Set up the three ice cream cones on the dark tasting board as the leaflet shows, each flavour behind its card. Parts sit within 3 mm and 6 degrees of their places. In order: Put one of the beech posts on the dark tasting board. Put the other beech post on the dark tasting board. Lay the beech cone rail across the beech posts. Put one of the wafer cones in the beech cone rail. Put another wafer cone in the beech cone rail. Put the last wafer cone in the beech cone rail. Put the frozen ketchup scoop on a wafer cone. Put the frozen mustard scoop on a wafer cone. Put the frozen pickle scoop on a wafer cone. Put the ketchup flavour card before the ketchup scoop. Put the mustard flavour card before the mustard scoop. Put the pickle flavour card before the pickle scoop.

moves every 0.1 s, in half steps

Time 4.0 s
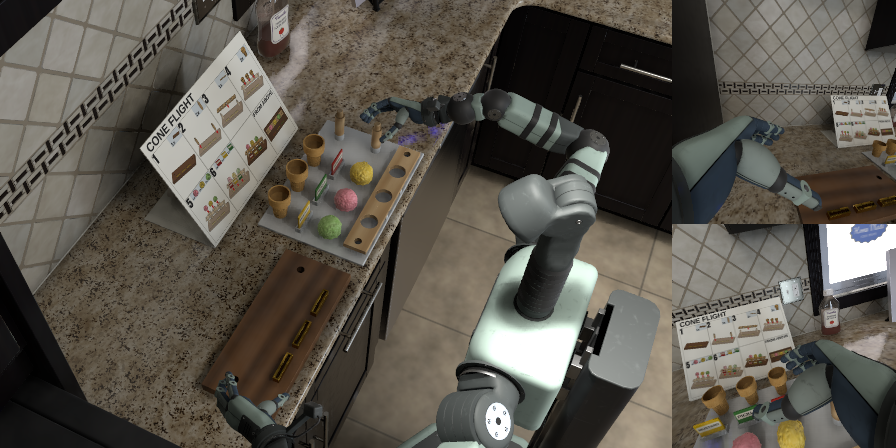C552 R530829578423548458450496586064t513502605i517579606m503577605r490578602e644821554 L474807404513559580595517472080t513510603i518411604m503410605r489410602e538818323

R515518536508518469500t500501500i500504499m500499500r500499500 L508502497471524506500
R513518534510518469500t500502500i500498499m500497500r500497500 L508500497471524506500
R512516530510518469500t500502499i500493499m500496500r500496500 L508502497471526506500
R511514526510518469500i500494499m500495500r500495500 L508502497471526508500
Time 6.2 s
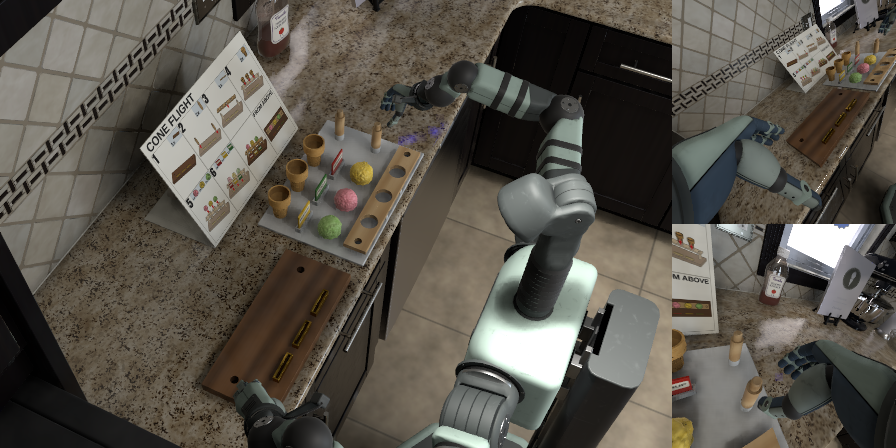C552 R539844603457590492482500598046t513510604i517568605m503568605r490569602e627802560 L481812400530591529570500429080t513510603i518411604m503410605r489410602e526796331

hold
hold
R498508498t500502500r500499500
R495520495t500506500i500497500m500498500r500497500
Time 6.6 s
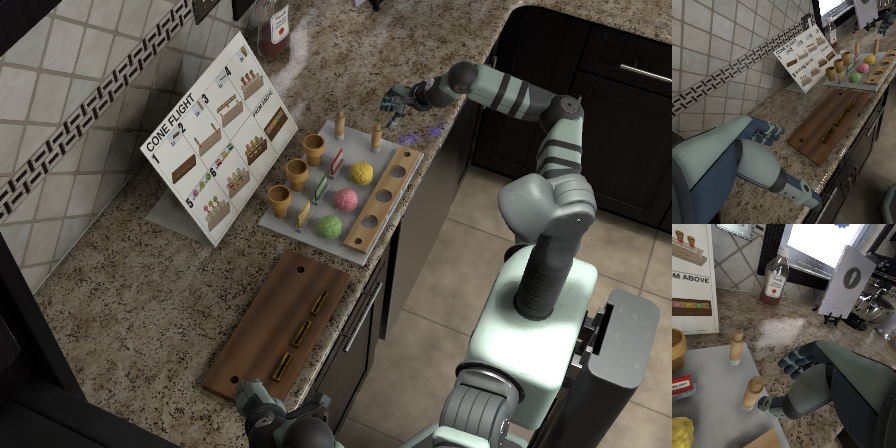C552 R538845603457590492482500598045t513511604i517568605m503568605r490569602e627802560 L481812400529591529570500429080t513510603i518411604m503410605r489410602e526796331

R491532495t500501500i500499500r500499500
R489538494t500503500i500496500m500496500r500496500
R486540496t500505500m500498500r500497500
R486536496502500500500t500501500i500499500r500499500
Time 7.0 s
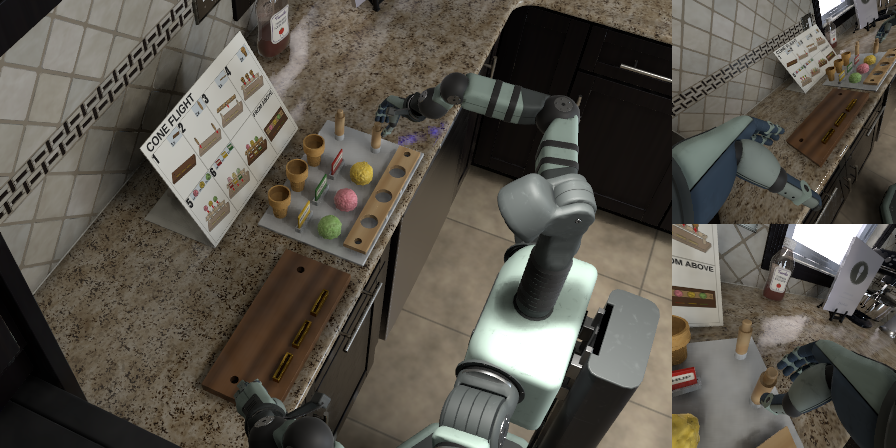C552 R535853602457590492482500598036t513516604i517564606m504565605r490565602e625803561 L481812400529591529570500429080t513510603i518411604m503410605r489410602e526796331

R486530496i500499500m500499500r500498500
R490524497t500499500i500499500m500498500r500499500
R496514497500500500500
hold
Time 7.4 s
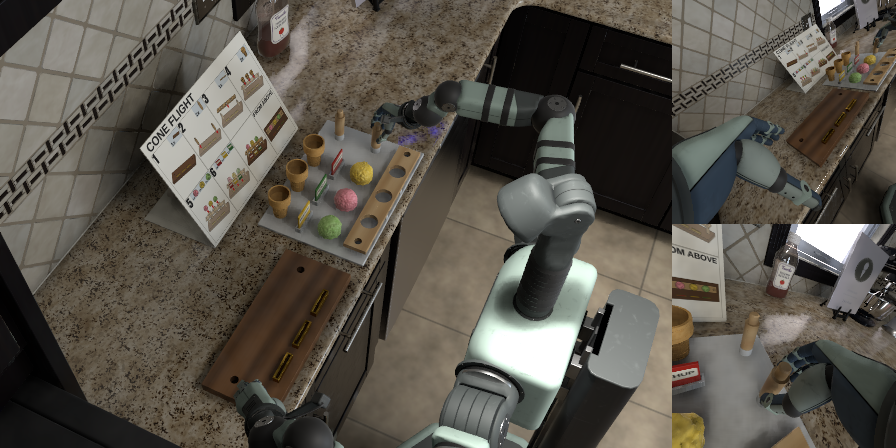C552 R533858601457590493482499598036t513515604i517564606m504563605r490564602e623803561 L481812400530591529570500429080t513510603i518411604m503410605r489410602e526796331

hold
Rt500501500i500498500m500498500r500498500
Rt500505500i500494500m500495500r500495500
Rt500508500i500491500m500492500r500491500
Rt500511500i500494500m500495500r500495500
